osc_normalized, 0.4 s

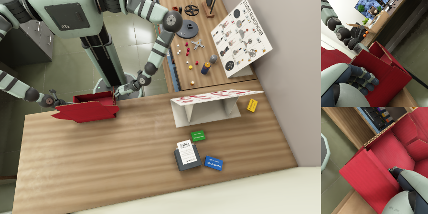R 399 -155 812, 0 -17 -99, 6 98 -17, 81, tips 13 -31 89, 18 110 89, 4 111 90, -11 111 88. L 382 152 889, 2 -26 -97, -3 97 -26, 49, tips 13 -9 105, 18 -71 105, 3 -71 105, -10 -72 102. Base. Camera 830 279 1754, -36 8 -93, 19 98 2

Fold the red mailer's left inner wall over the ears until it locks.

[0.000, 0.000, 0.000, 0.000, 0.000, 0.000, -1.00, 0.000, 0.000, 0.000, 0.000, 0.000, 0.000, 0.000, 0.000, 0.000, 0.000, 0.000, 0.000, 0.023, -0.329, 0.074, -0.118, 0.002, -0.027, -0.29, 0.000, 0.000, 0.000, 0.000, 0.000, 0.000, 0.000, 0.000, 0.000, 0.000, 0.000, 0.000, 0.000, 0.000, 0.000]
